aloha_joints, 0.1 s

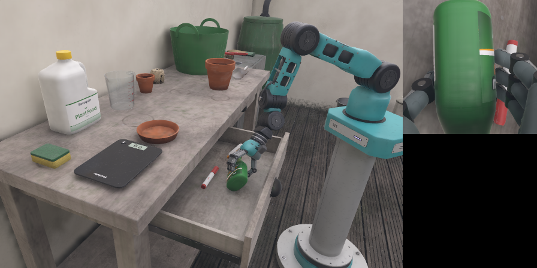R joints 8 63 109 -24 -33 1, 611 27 770, 68 25 -69, 73 -35 59, 47, tips 0 -35 122, 19 27 123, 0 27 123, -19 27 123. Camera 1063 767 1361, -34 -82 -46, -93 36 3
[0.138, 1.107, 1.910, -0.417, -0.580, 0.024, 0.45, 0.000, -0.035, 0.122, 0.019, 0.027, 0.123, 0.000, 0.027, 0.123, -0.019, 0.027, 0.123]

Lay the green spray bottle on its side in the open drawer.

[0.128, 1.099, 1.926, -0.412, -0.587, 0.033, 0.45, 0.000, -0.036, 0.122, 0.019, 0.027, 0.123, 0.000, 0.027, 0.123, -0.019, 0.026, 0.123]
